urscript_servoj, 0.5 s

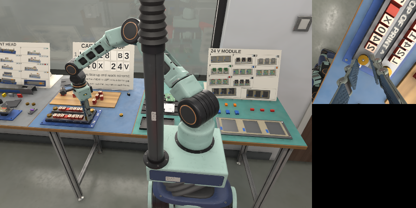R joints -48 53 31 79 -30 56 -49, 268 543 45, 0 0 -100, 71 70 1, 28. Torso joints 338. Base. Camera -559 70 746, 80 10 -59, 11 -99 -2
servoj([-0.8294, 0.9298, 0.5422, 1.3784, -0.5275, 0.9731, -0.8575])
rq_move(202)
set_torso([0.338])
set_base([0.000, 0.000, 0.0000])

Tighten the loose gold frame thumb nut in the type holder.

servoj([-0.8867, 0.9015, 0.4455, 1.3877, -0.4356, 0.9456, -0.4691])
rq_move(228)
set_base([0.000, 0.000, 0.0004])
